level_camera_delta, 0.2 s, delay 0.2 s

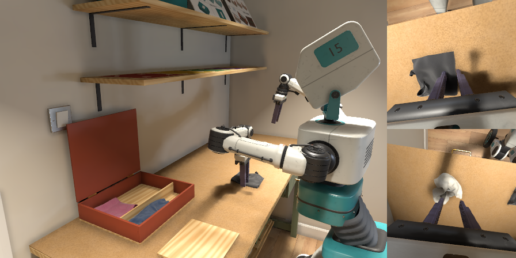R 499 375 1673, -15 98 9, -50 0 -87, 50. L 243 582 1240, 5 100 8, -50 9 -86, 32. Base. Camera 596, 0 25 97, 100 1 0

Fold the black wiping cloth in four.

R500501501 L503502505504500497493 B500500500
